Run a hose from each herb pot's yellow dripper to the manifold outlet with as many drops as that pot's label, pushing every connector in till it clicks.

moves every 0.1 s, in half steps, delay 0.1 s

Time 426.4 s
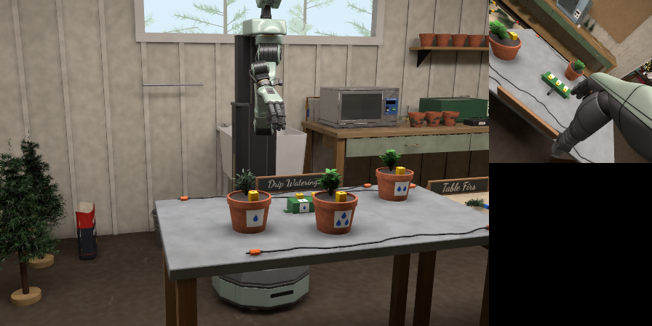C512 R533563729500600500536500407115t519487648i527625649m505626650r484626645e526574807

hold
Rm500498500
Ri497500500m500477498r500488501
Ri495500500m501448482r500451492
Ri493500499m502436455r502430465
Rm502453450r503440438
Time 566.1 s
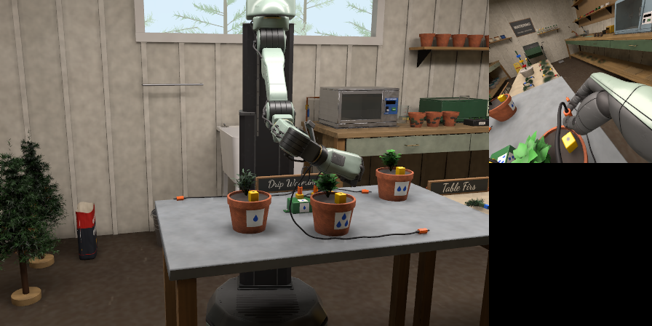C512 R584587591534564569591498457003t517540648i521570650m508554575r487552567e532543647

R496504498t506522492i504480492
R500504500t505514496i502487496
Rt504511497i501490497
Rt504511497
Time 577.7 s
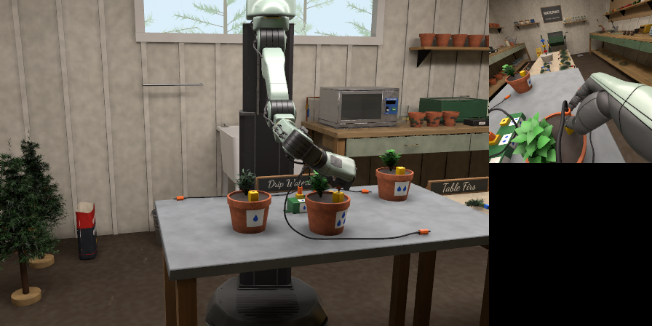C512 R578593599514573567598496483002t518540648i521571650m508554575r487552567e533543647

R498512502
R498524502t504525491i504476490
R500538502t504530489i505472488
R500548500t504534486i506468485
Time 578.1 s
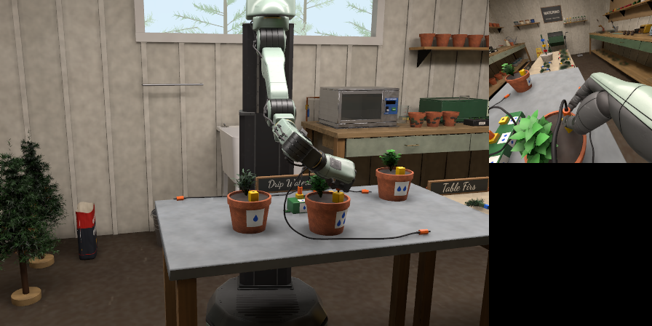C512 R577596599514573566599496483002t519540648i521570650m508554575r487552567e533542646

R498558504t503537483i507464482
R499552508t501540480i507460478
R499546510t500542479i507458476
R501524510
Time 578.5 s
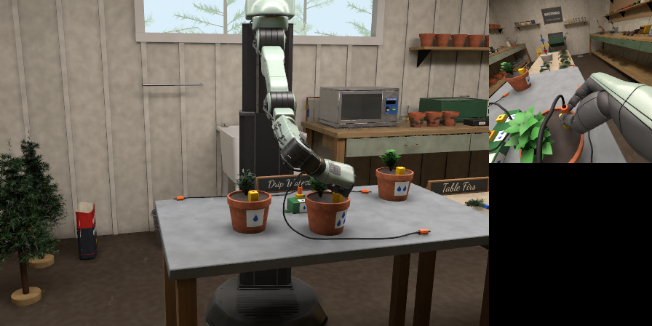C512 R577598598515573566598494483001t526542648i523570650m508554575r487552567e533536641

R503504510
R503496508
R503494508
R504494506
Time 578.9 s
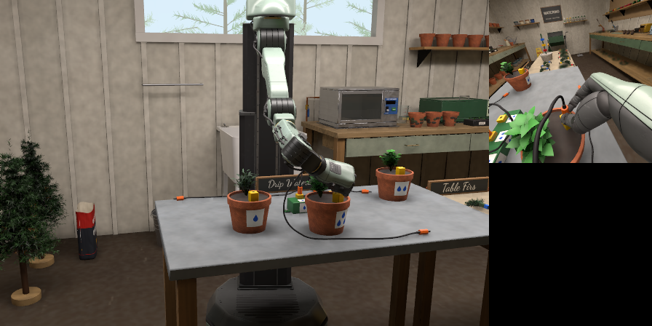C512 R577598598514573567599496483001t524542648i521570650m508554575r487552567e533542645

R502494504
hold
hold
R498498500t503532486i506467484
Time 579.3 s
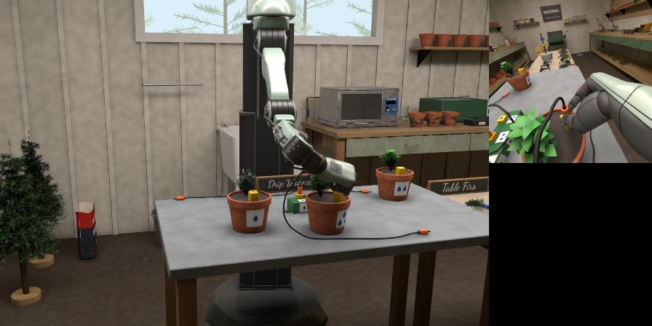C512 R578598599514573566599496483001t522542648i521570650m508554575r487552567e533543646

R500500502t501512496i502488496
Rt500499500i500501500
hold
hold
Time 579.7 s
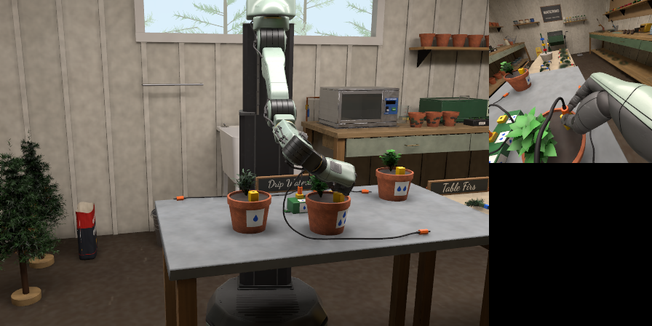C512 R578598599514573566598496483003t522541648i521572650m508554575r487552567e533543646

Rt500500499i500500499
Rt500498500i500502500
Rt499495500i499505500m500498503r500499504
Rt498495500i499505500m500499505r500498506
Rt498497500i499503500m500499510r500499507
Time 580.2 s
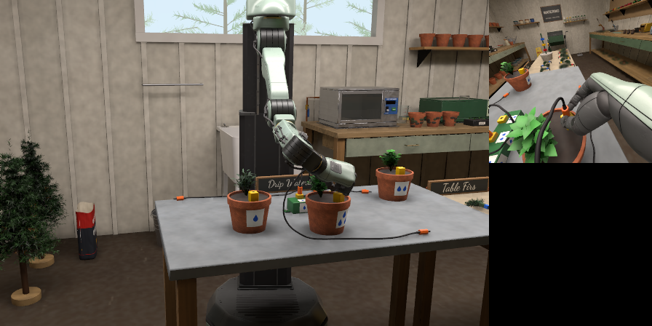C512 R578598599514573567599496483007t522538648i521575650m508553576r487551568e533543646

Ri500500501r500499507
Ri500499500m500500504r500499506
Rm500500503r500499505
hold
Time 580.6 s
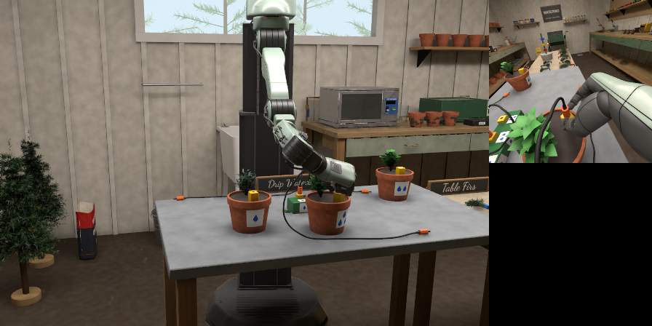C512 R578598599514573567599496483011t520534648i520578651m508552585r487549577e533543646

R502496502498498502500m499500503
R504488504495494508500m499500503
R504484504495494510500t500502500i500499500
R504488502497494508500t500505499i501494499m500501501r500500499
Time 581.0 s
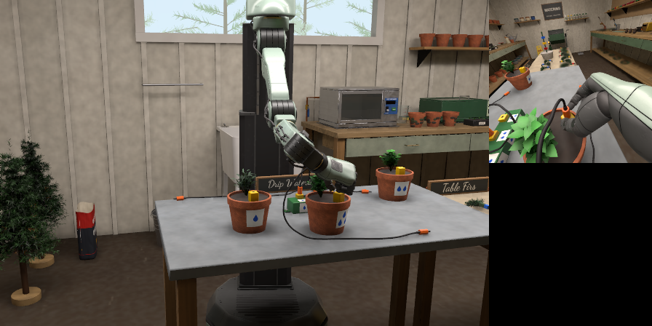C512 R578596600511575565599498485011t520534648i521577650m508552588r487549580e534544647

R502494502498496506500t500500501i500499500m500501501r500499500
R500496500t500501500i500498500
Rt501511497i502490497m500500498r500500498
Rt499500500i500501500m501500500r500501500
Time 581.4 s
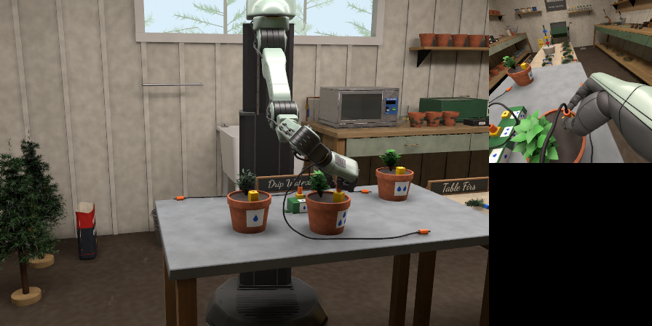C512 R578595600506577564599502488008t520536648i521575650m508553590r487548579e536544648

Rt499497501i499502501m500500501r500500501
Rt501507499i501492498m500500499r500501500
Rt502520494i503480493m500499496r500500496
Rt503529489i505472488r500500496
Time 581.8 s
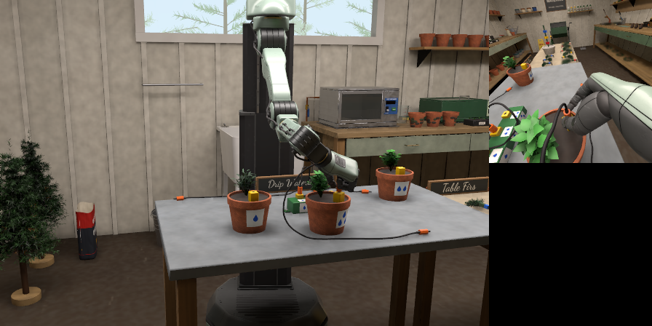C512 R578595600506576564599502488003t520539648i521572650m508553589r487549579e536544648

Rm500500496r500500497
Rm500500496r500500497
Ri503473489m500500496r500500497
Rm500500496r500500497
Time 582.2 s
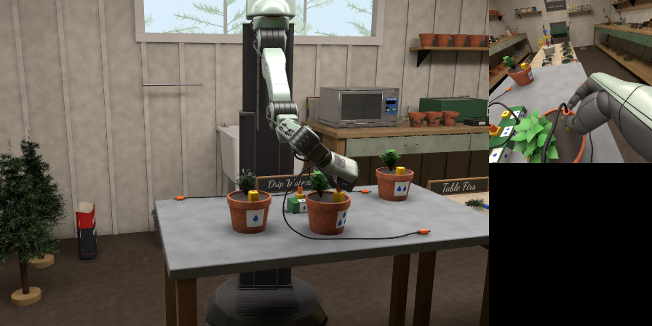C512 R578595600506576564599503488001t520541648i524571649m508552583r487549574e535544648

Rm500500496r500501497
hold
Rt504526490m500501497r500501497
R500504500t506537483i507463481r500501497
R498508500t507539481i508461479m500501498
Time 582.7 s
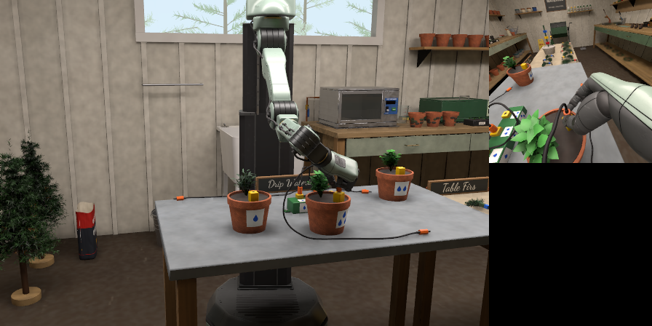C512 R578595600506576564599502488001t519541648i522571650m508552578r487550570e535544648

R498520500t506542480i508459478m500501498r500501498
R496534500
R496544502
R496548504
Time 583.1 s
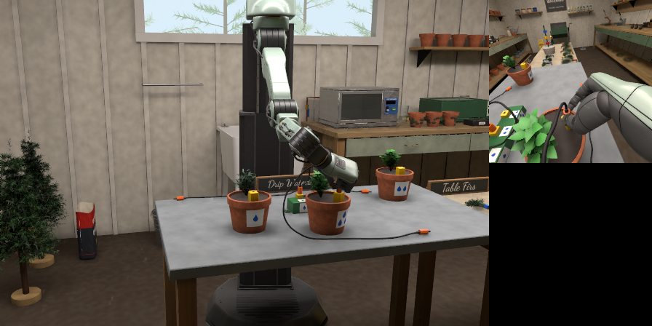C512 R578596600506576564599502488001t521542648i522571650m508554576r487551567e535542646

R498548506
R499542508
R501526510
R503504510
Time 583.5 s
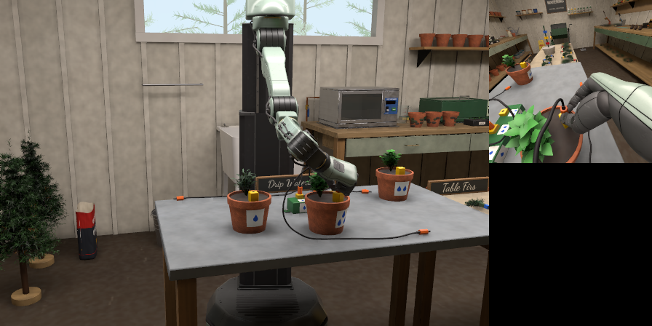C512 R577598599507576564599501488000t526543648i522569649m508554575r487551567e535540645

R503490510
R503488508
R502486506
Rt503536482i508461479r500501500
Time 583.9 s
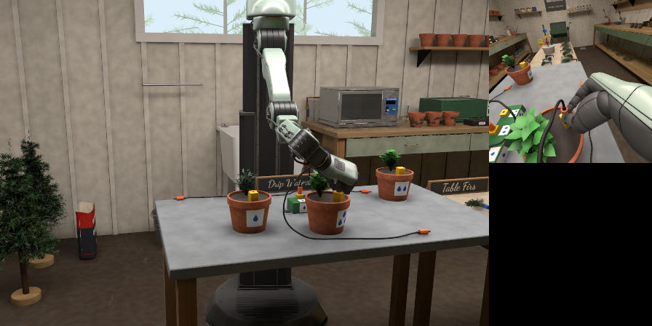C512 R578597600506576564599502488000t523544648i521571650m508554575r487551567e535545648

hold
Rt505538480i509459476
Rt505540480i509457476
R500494500
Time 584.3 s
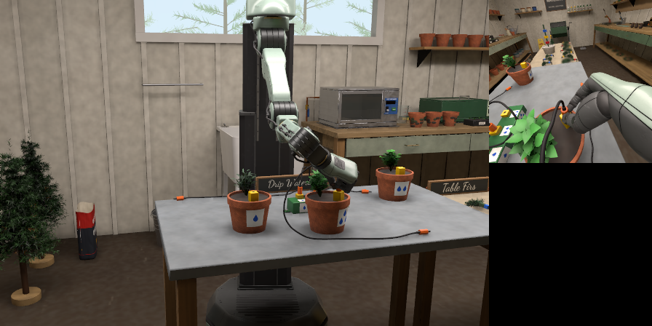C512 R578596600506577564599502488000t522544647i521570650m508554575r487552567e535545648

hold
R500498500
R502502498
R502502496
